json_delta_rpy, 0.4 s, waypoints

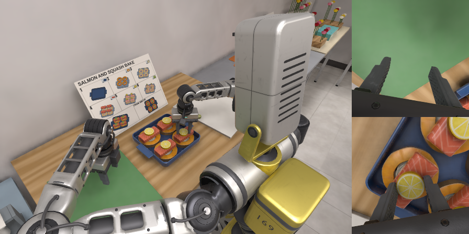R 414 -76 64, 0 0 -100, 58 82 0, 42. L 376 300 122, 0 0 -100, 64 -77 0, 62. Base. Camera -89 412 755, 57 -50 -65, -64 -77 3

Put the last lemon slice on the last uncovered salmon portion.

{"right": {"position": {"x": -0.1, "y": -0.3, "z": 0.2}, "grip": 0.53}}
